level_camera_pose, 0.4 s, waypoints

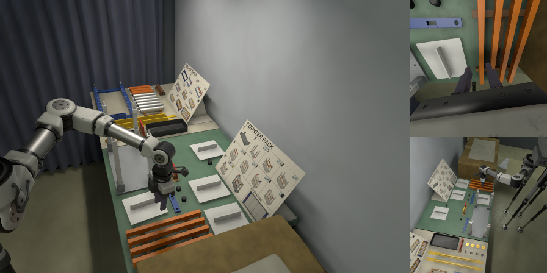R -119 777 718, -7 100 -7, 57 -2 -82, 33. Base. Camera 908, 3 55 84, 100 -6 0
R470694430493600493557498418033 B500500500

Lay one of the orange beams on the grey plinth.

R478710418502600499540498408033
